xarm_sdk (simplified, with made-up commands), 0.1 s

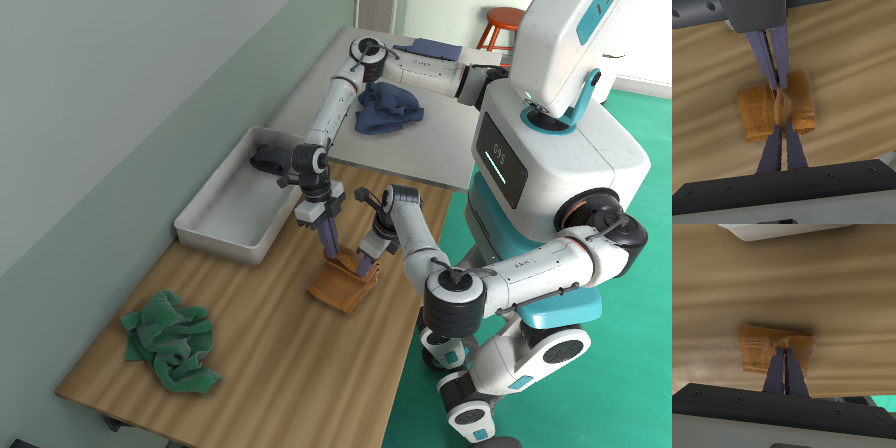R 454 -88 852, -19 17 -97, -69 -72 1, 5. L 390 -22 853, 18 -18 -97, -70 -72 0, 9. Base. Camera 623 746 1788, -15 -70 -70, -98 18 3
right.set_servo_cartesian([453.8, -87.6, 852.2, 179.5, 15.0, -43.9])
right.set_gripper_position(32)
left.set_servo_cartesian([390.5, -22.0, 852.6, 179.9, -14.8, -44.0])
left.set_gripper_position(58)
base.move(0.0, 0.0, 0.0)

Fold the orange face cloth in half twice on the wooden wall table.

right.set_servo_cartesian([475.3, -66.4, 835.5, 176.3, 14.7, -44.4])
right.set_gripper_position(0)
left.set_servo_cartesian([410.6, 0.2, 835.6, 176.2, -14.9, -43.4])
left.set_gripper_position(50)
